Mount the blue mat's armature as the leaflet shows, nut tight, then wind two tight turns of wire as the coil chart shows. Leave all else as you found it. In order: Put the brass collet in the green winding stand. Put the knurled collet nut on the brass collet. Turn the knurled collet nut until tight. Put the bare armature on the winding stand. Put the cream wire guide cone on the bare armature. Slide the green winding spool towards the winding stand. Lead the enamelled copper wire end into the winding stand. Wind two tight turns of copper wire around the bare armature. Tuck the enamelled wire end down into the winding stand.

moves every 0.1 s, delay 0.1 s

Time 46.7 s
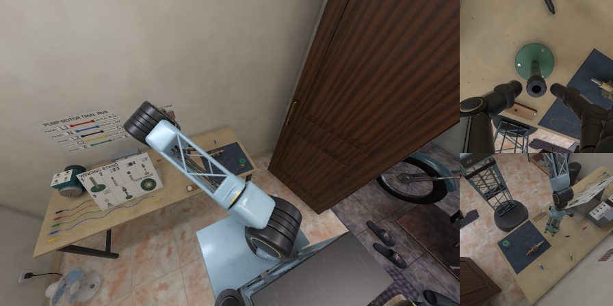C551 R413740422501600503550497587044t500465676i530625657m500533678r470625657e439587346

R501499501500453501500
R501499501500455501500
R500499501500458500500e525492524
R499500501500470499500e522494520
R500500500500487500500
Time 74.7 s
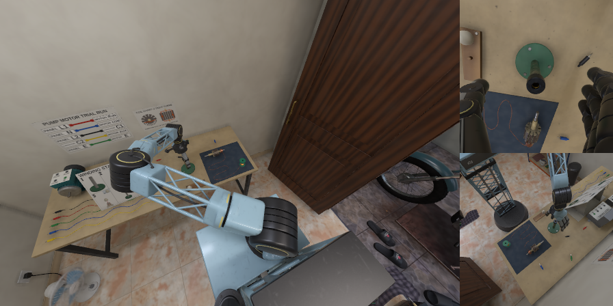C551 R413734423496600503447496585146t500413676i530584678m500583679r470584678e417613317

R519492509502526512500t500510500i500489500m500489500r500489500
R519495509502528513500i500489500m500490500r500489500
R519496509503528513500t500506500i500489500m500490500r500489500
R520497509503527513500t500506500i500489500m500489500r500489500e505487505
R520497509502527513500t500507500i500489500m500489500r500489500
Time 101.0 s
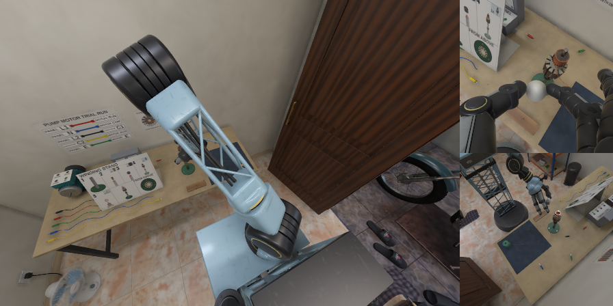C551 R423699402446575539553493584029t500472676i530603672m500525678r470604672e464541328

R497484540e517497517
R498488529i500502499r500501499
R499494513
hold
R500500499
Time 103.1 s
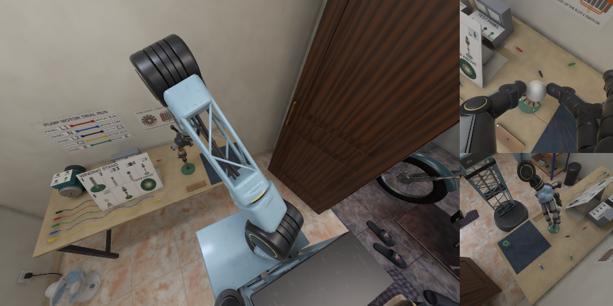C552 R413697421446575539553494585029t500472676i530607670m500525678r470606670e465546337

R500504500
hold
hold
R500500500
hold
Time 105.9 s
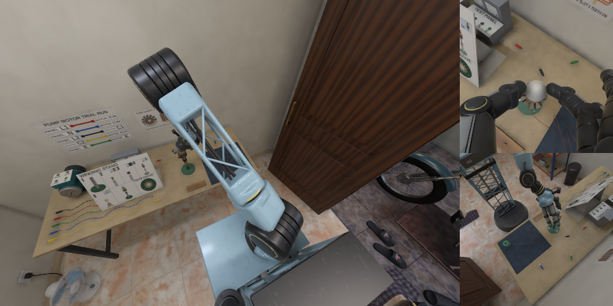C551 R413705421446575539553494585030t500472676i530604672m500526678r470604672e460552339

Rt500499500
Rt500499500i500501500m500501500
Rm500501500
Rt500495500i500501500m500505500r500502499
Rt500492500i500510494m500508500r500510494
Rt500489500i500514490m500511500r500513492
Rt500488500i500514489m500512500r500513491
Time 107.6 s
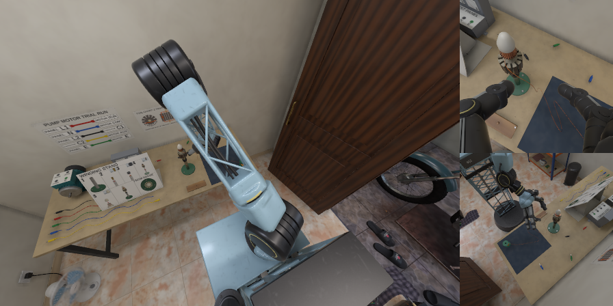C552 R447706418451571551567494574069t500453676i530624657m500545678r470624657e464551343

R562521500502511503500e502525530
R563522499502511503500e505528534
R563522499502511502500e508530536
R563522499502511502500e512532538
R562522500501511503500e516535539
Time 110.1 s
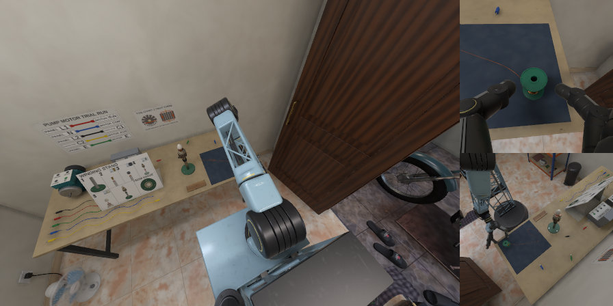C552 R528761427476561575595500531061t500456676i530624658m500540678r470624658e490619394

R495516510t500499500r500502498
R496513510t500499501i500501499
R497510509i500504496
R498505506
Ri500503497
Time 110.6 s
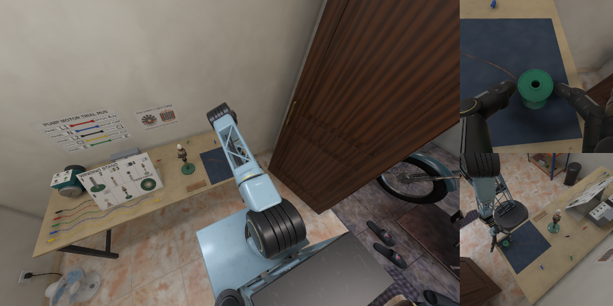C552 R526768433476561575595500531062t500456676i530622659m500541678r470623659e490623395

Ri500504497
hold
Rt500503500i500502498m500498501r500502498
Rt500505500m500496501
Rt500505499m500495500
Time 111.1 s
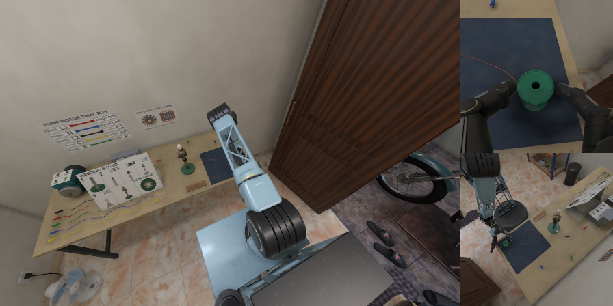C552 R526767433476562575595500530061t500457676i530625656m500541678r470623659e490623395

Rt500506500m500495500r500502498
Rt500506500m500494500
Rt500505500m500495500
Rt500505500m500495500
Rt500505500m500495500
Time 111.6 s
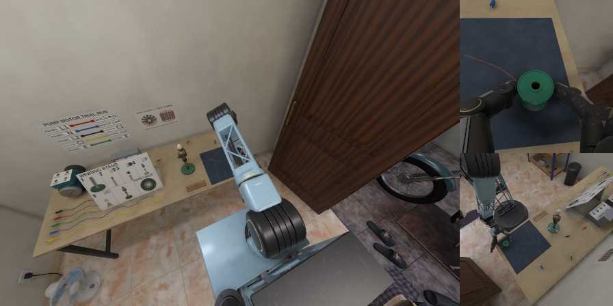C552 R526767433476562575595500531045t500464676i530625657m500533678r470622660e490623395

Rt500505500m500495500
Rt500505500m500495500
Rt500505500m500495500
Rt500505500m500495500
Rt500505500m500495500
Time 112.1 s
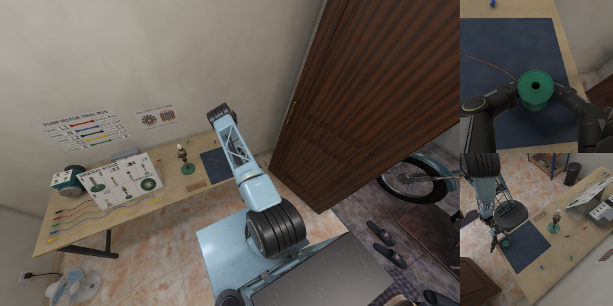C552 R526767433476562575595500531032t500471676i530625657m500526678r470622660e490623395

Rt500505500m500495500
Rt500505500m500495500
Rt500501500m500495500
Rt500505498i500499501m500492497
Rt500513496i500494505m500481493r500499500
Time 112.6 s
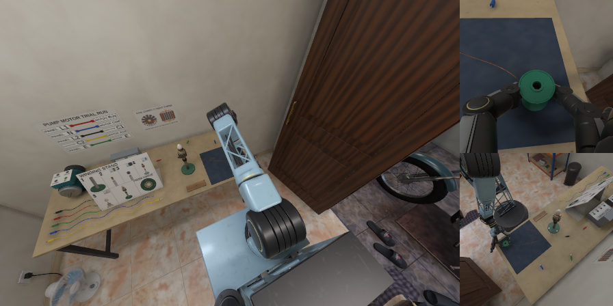C552 R526767433476562575595500530023t500475676i530625657m500522679r470622660e490623395

Rt500520492i500493506m500472487r500495504
Rt500521492i500493506m500470486r500492506
Ri500492506r500494505
Ri500492506r500496503
Ri500492506r500498501
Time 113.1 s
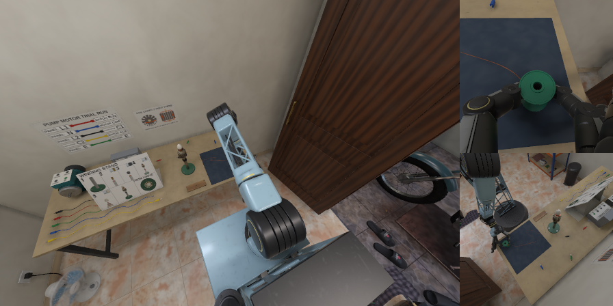C552 R526767433476562575595500531020t500477675i530615665m500520678r470610669e490623395

Ri500492505r500498501
Ri500492505
Ri500493504r500496503
Ri500493504r500495503
hold
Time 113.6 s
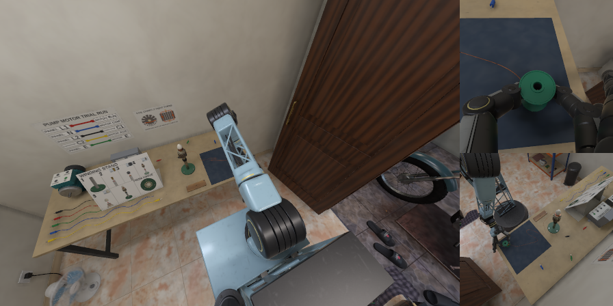C552 R526767433476562575595500531020t500477675i530604672m500520678r470608670e490623395

R500498500i500495502r500501499
R500487500
R497478499i500497501e494478496
R486477498i500496502e486476492
R473482498e481478489
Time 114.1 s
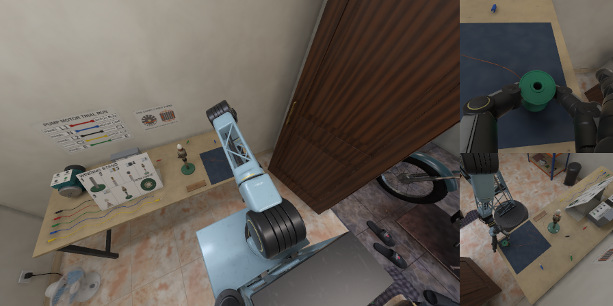C552 R525762433476562575595500530020t500477675i530598675m500520678r470603673e487616393

R461488498e475480486
R453492497e470483483
R450495499e470486482
R450496502500499500500e472487482
R451498506500495500500e476491484
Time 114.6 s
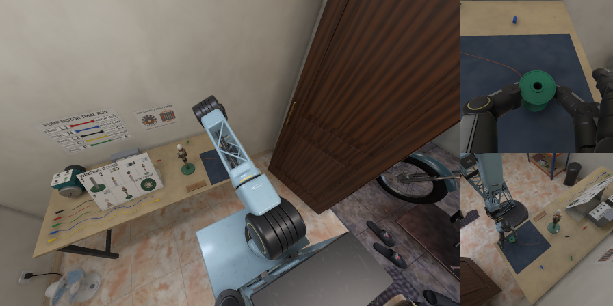C551 R502757432476562575595500531020t500477675i530595677m500520678r470603673e473607384

R451500509500491500500e481494487
R452501513500489500500e485496490
R453502514500489500500e488498492
R455504515500489500500e489500493
R459506513500490500500e492503495
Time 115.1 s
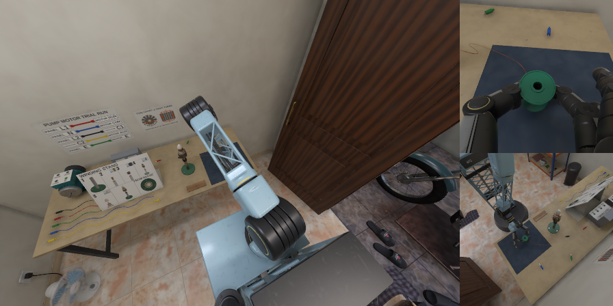C551 R476757437464561570589499546020t500477675i530595677m500520678r470603673e465606379

R470509510499493500500e495507498
R483513506499496500500e496512500
R493517503
R498517500
R501510499
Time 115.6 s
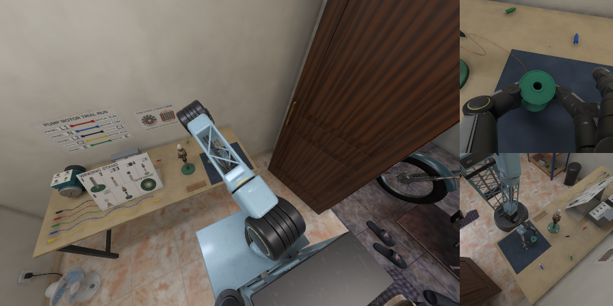C552 R464764441458562566584500554020t500477675i530594677m500520678r470603673e463612379

R501503500
hold
hold
hold
hold
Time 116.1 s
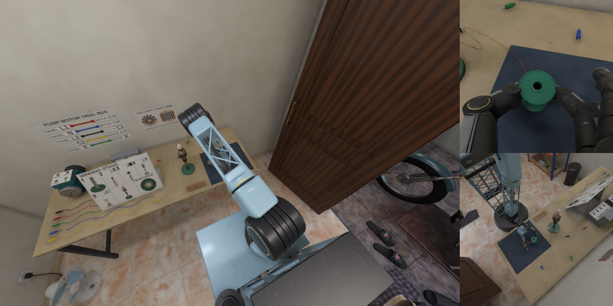C552 R464766441458562566584500554020t500477675i530594677m500520678r470603673e463613379

hold
hold
hold
hold
R501500491
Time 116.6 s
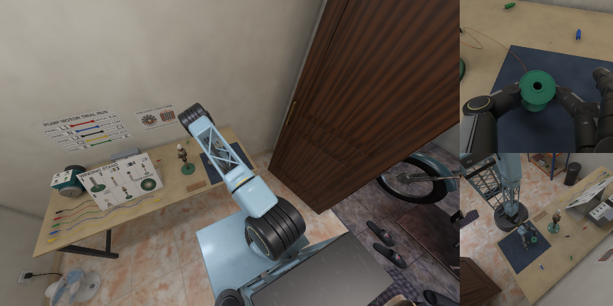C552 R464766441458562566584500554020t500477675i530594677m500520678r470603673e463613379

R502500482
R502500477e494503496
R502501477e491504494
R502501478
R502501480
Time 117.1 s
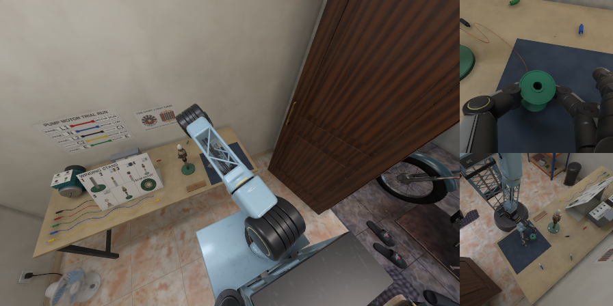C551 R465766431458562566584500554020t500477675i530594677m500520678r470603673e460614377

R502500488
R501500496
hold
hold
hold
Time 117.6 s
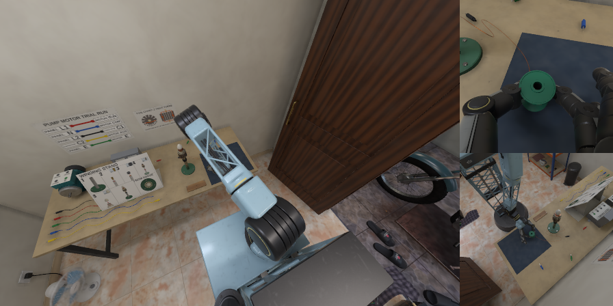C551 R466766427458562566584500554020t500477675i530594677m500520678r470603673e459614376

R500502500
R500503500
R500504500
R500504500
R501504500
R500499500
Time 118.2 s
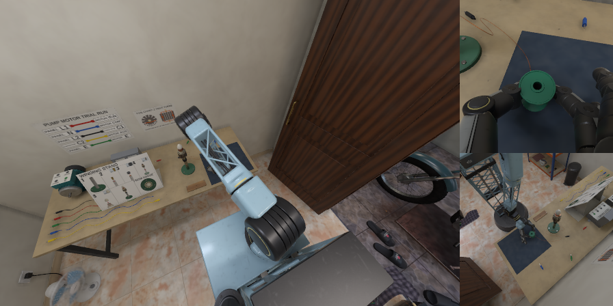C551 R466768427458562566584500554020t500477675i530594677m500520678r470603673e459616377

R500499500
hold
hold
hold
hold
hold
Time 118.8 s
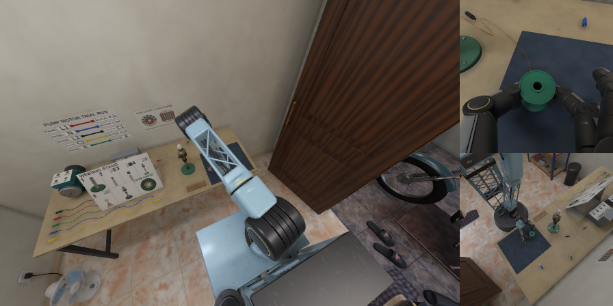C552 R466768427458562566584500554020t500477675i530594677m500520678r470603673e459615377

hold
R501500500t500518493i500501499m500472487r500504498
Rt500508496i500509495m500485493r500509494
Rt500490500i500522487m500507499r500516488
Rt500479500i500522486m500521500r500512491
Rt500477501i500516489m500524501r500509493
Ri500512491m500519501r500509492
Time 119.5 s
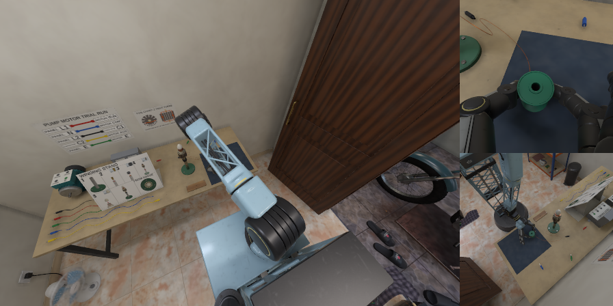C552 R466768427458562566584500554049t500463676i530616664m500535678r470617663e460615377

Rt500492500i500509493m500508500
Rt500498500i500506496
Ri500503498
hold
hold
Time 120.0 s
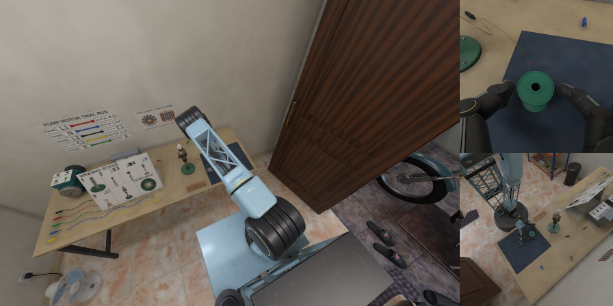C552 R466768427458562566584500554065t500455676i530625657m500543678r470624657e460615377

hold
R505487492t500498500m500502500
R509475485t500495500m500505500
R510469482t500491500m500509500e500475494
R507470483501499501500t500489500m500511500e498474493
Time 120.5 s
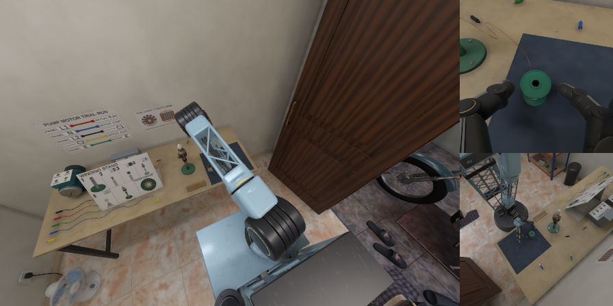C551 R469759422458562566584500554072t500451676i530624658m500547678r470624657e460608376

R499469485501496501500t500488500m500512500e499472492
R491467488501493501500t500489500m500510500e501470491
R482465492501490501500e500466488
R474464495501488502500e500465486
R471463496501488502500e501464485
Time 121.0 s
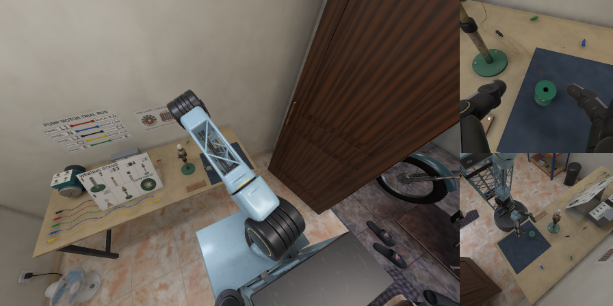C552 R463741416448560561576500565098t500438676i530624658m500560678r470624657e460591369

R471463495501487501500e503464484
R472463495501487501500e504464483
R472463496501487502500e505465483
R471463496501487502500
R473466497501488502500
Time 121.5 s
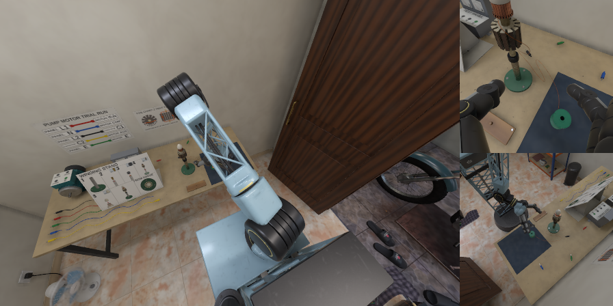C552 R447721413434558548559500581099t500438676i530624658m500560678r470624657e462572360

R483478498500493501500
hold
hold
hold
Rt500504500i500499500m500488500r500494506
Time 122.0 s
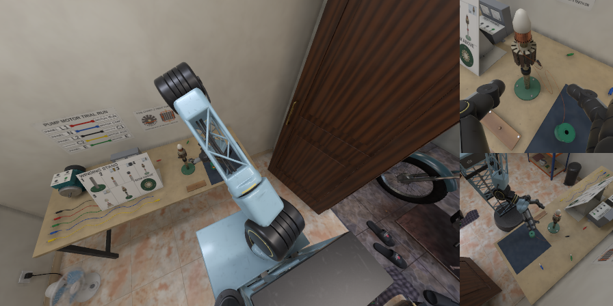C552 R442716412431557544554500584099t500438676i530624658m500560678r470624657e464566357

Ri500492507r500490508
Ri500490508m500488500r500490508
Ri500492506m500488499r500489508
Ri500489508m500488499r500489507
Ri500489507m500488499r500489507
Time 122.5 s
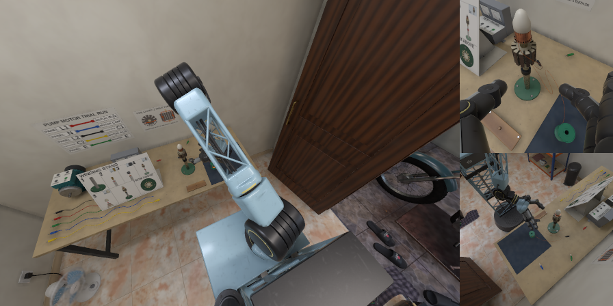C551 R442716412431557544554500584078t500441676i530609670m500543677r470611667e464566358

Ri500489507m500489498r500489507
Ri500489506m500489498r500488506
Ri500488506m500489498r500488506
Ri500488506m500489497r500488506
Ri500488505m500489497r500488505
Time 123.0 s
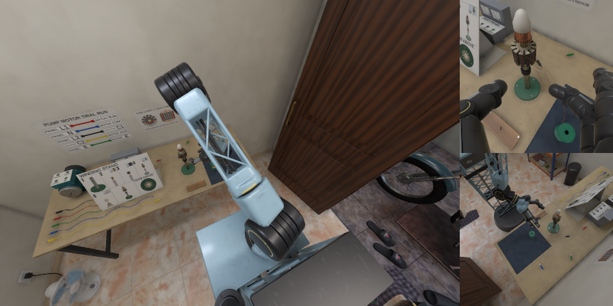C552 R442716412431557544554500584062t500441676i530592679m500527675r470594677e464566358

Ri500488505m500489497r500488505
R500501502500498501500i500490504m500489496r500488504
R498505511501490504500i500490503m500490496r500488504
R496511522502482507500i500493502m500490495r500488503e513531533
R496514528503478509500i500497501m500490495r500487503e515540538
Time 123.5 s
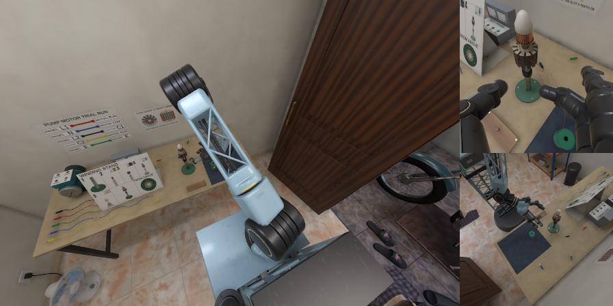C551 R441718417422553535542501591047t500441676i530576685m500511669r470576683e466573365

R496514527503477509500i500496501m500490495r500487503
R496513526503477509500m500491495r500487502
R496513526502477509500i500498500m500491494r500487502
R496514527502477510500i500498500m500491494r500487501
R495514527503477509500i500497500m500491494r500487501e517554527
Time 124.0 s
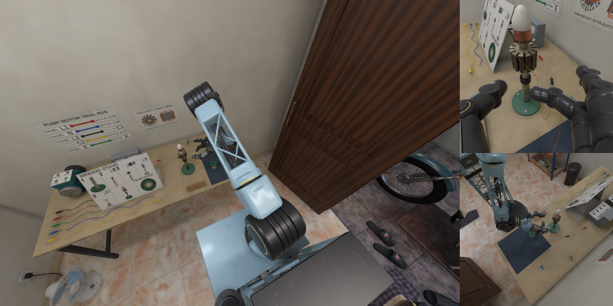C552 R437724430407537500500500600033t500441676i530573686m500497661r470557687e476596383

R495513525503478509500i500496501m500492494r500487500e514555522
R495512523502480508500i500495501m500492493r500487500
R497509516501487506500i500495501m500492493r500487500
R499504507501495503500i500497500m500492493r500487499
Ri500498500m500493493r500487499
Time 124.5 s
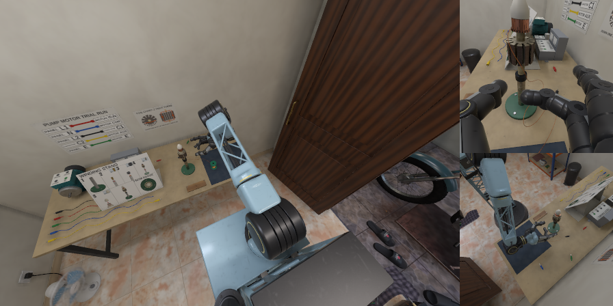C552 R435730439407527473471496596021t500441676i530566687m500486651r470538687e482618391

Ri500498500m500493493r500488498
Ri500497500m500493492r500488498
Ri500497500m500494492r500488498
R500499499i500497500m500494492r500488497
Ri500497500m500496494r500488497
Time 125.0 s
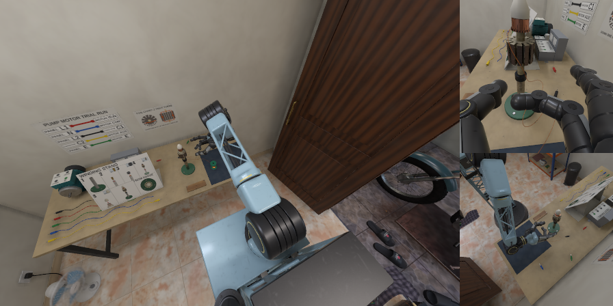C551 R435729439407527474472495596011t500441676i530562687m500476640r470521684e482618391

Ri500497500m500497495r500488496
Ri500497500m500499496r500488496
R500500500i500497500m500500496r500489496
Ri500497500m500500496r500489495
Ri500497500m500500496r500489495
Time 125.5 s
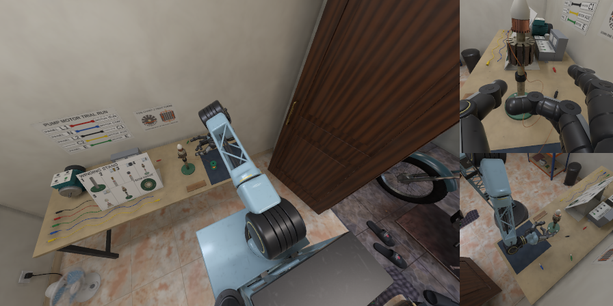C552 R435729439407527474472495596009t500441676i530558687m500474633r470504678e482618391

Ri500497500m500500496r500489495
Ri500497499m500500496r500489494
Rm500500496r500490494
Ri500497499m500500496r500492495
Ri500496499m500500496r500495496
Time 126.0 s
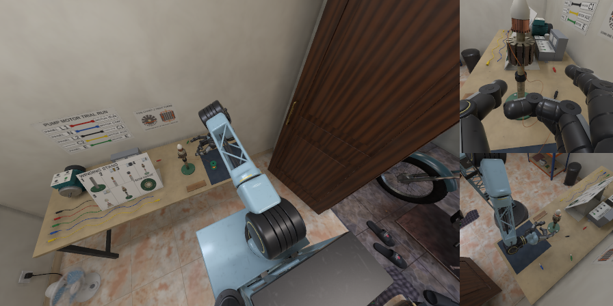C552 R435729439407527474472495596009t500441676i530554686m500474627r470489670e482618391

Ri500495499m500500496r500496496
Ri500495499m500500497
Ri500495499m500501497r500497497
Ri500495499m500501497r500498497
Ri500495499m500501497r500498497
Ri500496499m500500497r500498497
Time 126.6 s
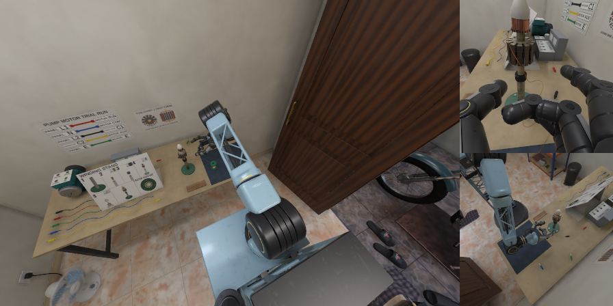C552 R435729439407527474472495596010t500441676i530544684m500475620r470483663e482618391

Ri500496499m500500498r500498497
Ri500496499r500498497
Ri500496499r500498497
Ri500496499r500498497
Ri500497499r500498497
Ri500497498r500499497
Ri500497498r500499497
Ri500497498r500499497
Ri500497498r500499497
Ri500496498r500499496
Ri500496498r500499496
Rr500499496
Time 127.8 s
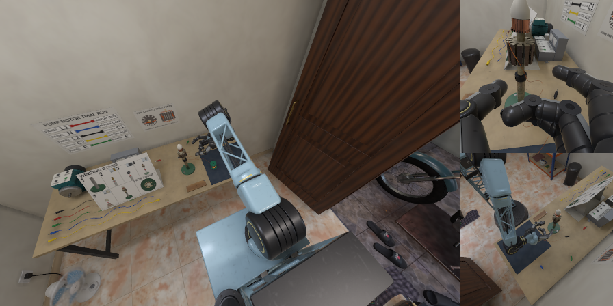C552 R435729439407527474472495596010t500441676i530531678m500475619r470477652e482618391

Rr500498496
R495504501501497501500r500498496
R485511502502493503500r500498496
R478515503502491504500r500499496
R477514502502492504500r500499496
R480509499502494503500r500499496
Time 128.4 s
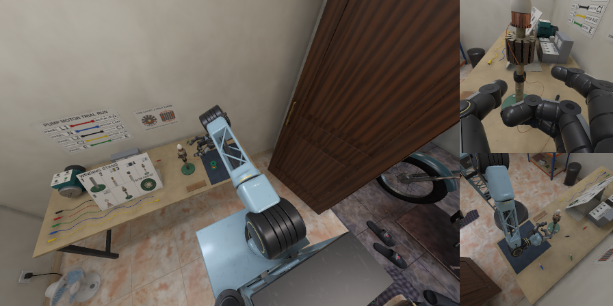C552 R429734440409524465462492592009t500442676i530531678m500475619r470475646e482629391

R482506496t500501500r500499496
R482503495t500504499r500499496
R483502494t500502499r500500496
R484501493t500500499r500500496
R484501493t500499499r500500496
